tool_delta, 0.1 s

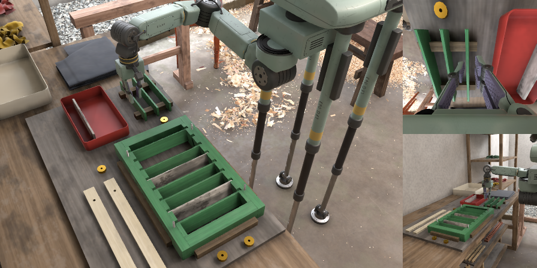R -245 881 1086, -1 100 0, -86 -1 -52, 22. Base. Camera 981, 0 71 71, 100 0 0

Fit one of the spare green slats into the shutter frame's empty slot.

R499495503501500500500 B500500500
